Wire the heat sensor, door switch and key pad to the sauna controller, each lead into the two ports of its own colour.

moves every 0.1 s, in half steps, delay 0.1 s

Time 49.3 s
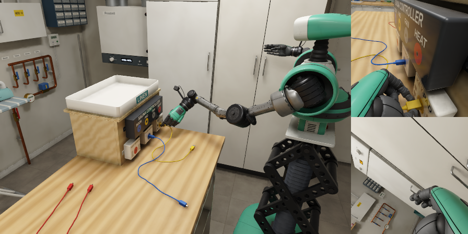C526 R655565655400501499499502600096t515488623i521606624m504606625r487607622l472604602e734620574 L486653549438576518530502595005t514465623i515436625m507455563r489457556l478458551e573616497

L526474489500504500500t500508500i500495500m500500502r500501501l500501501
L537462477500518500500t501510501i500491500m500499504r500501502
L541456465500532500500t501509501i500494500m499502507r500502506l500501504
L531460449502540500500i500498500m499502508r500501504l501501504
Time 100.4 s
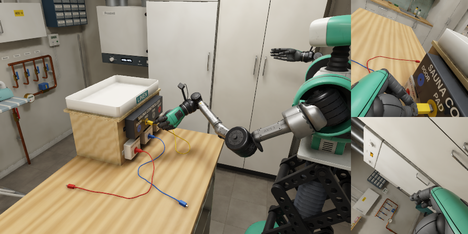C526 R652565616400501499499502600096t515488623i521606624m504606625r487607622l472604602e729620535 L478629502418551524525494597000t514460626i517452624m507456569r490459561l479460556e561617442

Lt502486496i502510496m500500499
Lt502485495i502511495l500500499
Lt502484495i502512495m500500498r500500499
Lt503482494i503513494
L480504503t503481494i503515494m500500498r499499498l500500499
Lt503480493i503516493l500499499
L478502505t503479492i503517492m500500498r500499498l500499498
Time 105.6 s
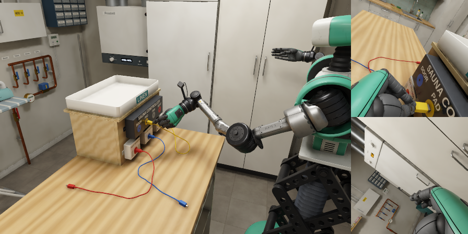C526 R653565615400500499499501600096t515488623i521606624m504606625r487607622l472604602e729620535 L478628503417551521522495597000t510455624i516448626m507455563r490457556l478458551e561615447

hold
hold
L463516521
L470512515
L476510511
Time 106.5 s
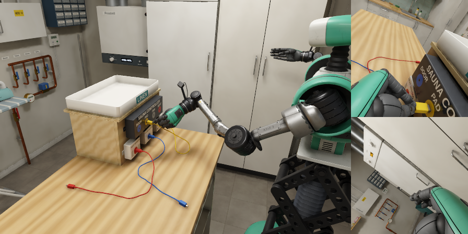C526 R651565616400501499499502600096t515488623i521606624m504606625r487607622l472604602e729620535 L478628503417551523524495597000t510456624i517449625m507455563r490457556l478458551e561617444

L492502504t506482493i504522490
Lt506486496i503517493m500500501r500501501
Lm500500502l501501501
Lt506489497i502512495r500501502
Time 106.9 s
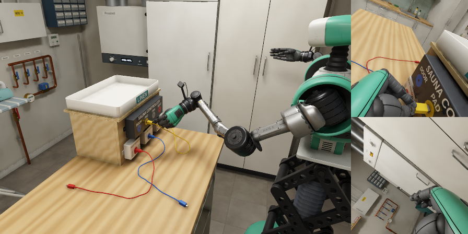C526 R651565616400501499499502600096t515488623i521606624m504606625r487607622l472604602e729620535 L478627503417551524524494597000t510457625i518451625m507455564r490457557l478459552e561617443

Lt506491497i501509496m500501503r500501503l501501502
L494504502m500501504r500501503l501501503
L494504504
L496506506t506489497i501511496
L496506506t505491497i500507498
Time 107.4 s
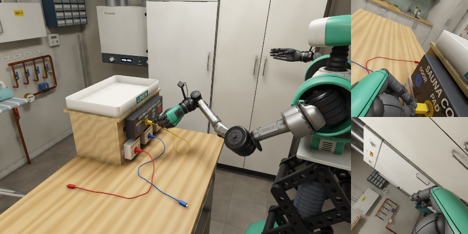C526 R651565616400501499499502600096t515488623i521606624m504606625r487607622l472604602e729620535 L478627503417551524524494597000t510457625i518451625m507456568r490459560l479460555e561617444

L496506506
Lt505499500i499499500m500500502r500500502l500500501
Lt505499500m500500503r500501503l500501503
Lm500500504r500501504
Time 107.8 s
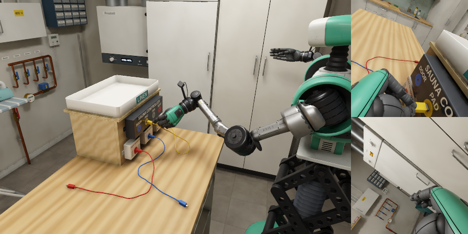C526 R651565616400501499499502600096t515488623i521606624m504606625r487607622l472604602e729620535 L478627503417551524524494597000t510459625i517451625m507456569r490459561l479460555e561616444

Li499498501r500500502l500500502
L496502498t504501500i499495501m500500502r500500502l500500502
L498500496t504508500i498488501m500500502r500500502
Lt504513499i498484500
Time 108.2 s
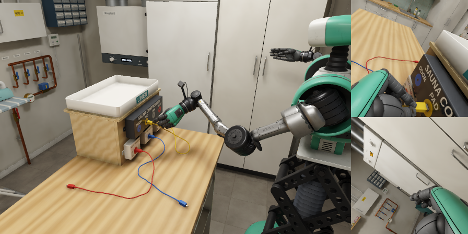C526 R651565616400501499499502600096t515488623i521606624m504606625r487607622l472604602e729620535 L478627503417551524525494597000t511460625i517450625m507456572r490459564l478461558e561617444

L496502496i498484500
L492504498i498486500
L488504502t500503500i500495500
L488506504i500499500e494490506
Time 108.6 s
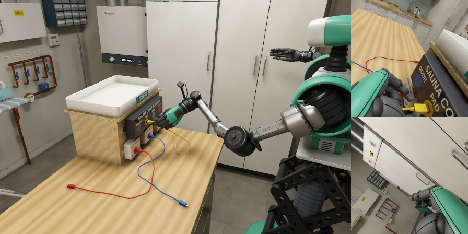C526 R651565616400501499499502600096t515488623i521606624m504606625r487607622l472604602e729620535 L477628503418551524525494597013t515472624i515432625m507456574r490459566l478461559e561616444

L488506504i500502500
L492504502
hold
hold
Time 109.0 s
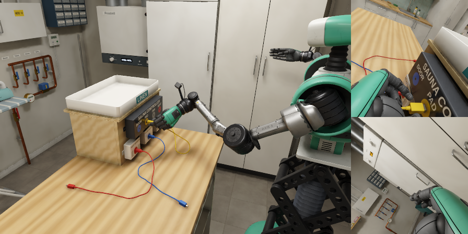C526 R651565616400501499499502600096t515488623i521606624m504606625r487607622l472604602e729620535 L474629503417551524525494597014t515473624i515433625m507456574r490459566l478461559e560615444

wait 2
L502498502t500495500i500505500
L504498504
L504498504
Lt500496500i501505500
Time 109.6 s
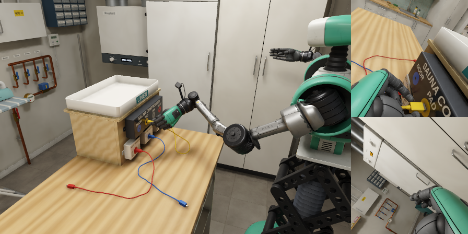C526 R651565616400501499499502600096t515488623i521606624m504606625r487607622l472604602e729620535 L475628504417551524525494597007t515469624i515437625m507456574r490459566l478461559e561615445

Lt500496500i501505500
Lt500496500i501505500
Lt500495498i500506498
Lt501484494i502517493m500500498r500500498l501500498
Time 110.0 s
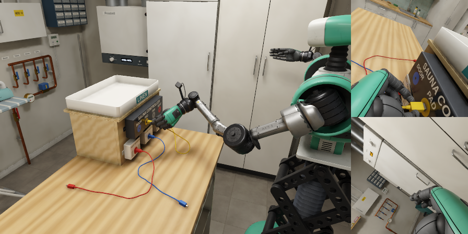C526 R651565616400501499499502600096t515488623i521606624m504606625r487607622l472604602e729620535 L475628504417551524525494597004t515467625i516439626m507456574r490459566l478461559e561615445

L498502502t503474489i505526488m500500497r500500497
L496502504t504470487i506528486l501499497
L494500506i506528486m500500497r500500497
L492502506m500500497r500500497l501500498
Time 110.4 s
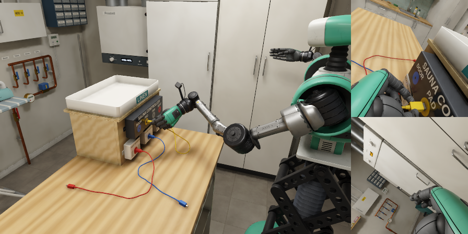C526 R651565616400501499499502600096t515488623i521606624m504606625r487607622l472604602e729620535 L475629504417551524524494597001t515465624i516441625m507456571r490459563l479460556e561615445

L490502508m500500497l500500498
L488502508m500500497r500500497l500500498
L488504508
Lt505473488m500500497r500499497l500499498
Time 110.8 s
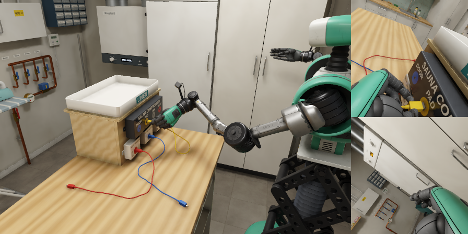C526 R651565616400501499499502600096t515488623i521606624m504606625r487607622l472604602e729620535 L475629505417551524524494597001t514464623i516440625m507456568r490460560l479460554e561614446

hold
Lm500500497r500499498l500499498
L488502506
L486502508m500499498r499499499
L484502508
L484504510
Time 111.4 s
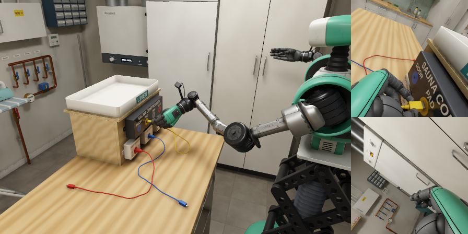C526 R651565616400501499499502600096t515488623i521606624m504606625r487607622l472604602e729620535 L474629505417551523524495597001t514464623i515439625m507455563r490458557l478459552e561614447

L482504510
L480504509
L480504509
L480504509
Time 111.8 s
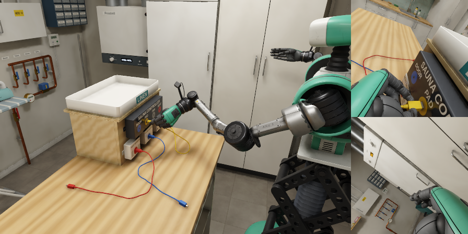C526 R652565616400501499499502600096t515488623i521606624m504606625r487607622l472604602e729620535 L474628505417551523524495597001t513463623i515439625m507455563r490458557l478459552e561614447

hold
hold
hold
L482504510
L480504509
